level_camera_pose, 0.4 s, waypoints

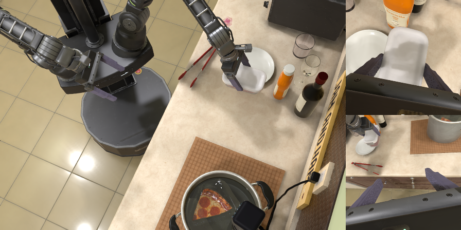R -303 1185 622, 66 74 -12, -18 0 -98, 110. L 171 1369 724, 40 90 -15, -36 0 -93, 97. Camera 1491, -8 92 38, 100 8 0
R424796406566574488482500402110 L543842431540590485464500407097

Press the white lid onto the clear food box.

L549844452541590485464501407088
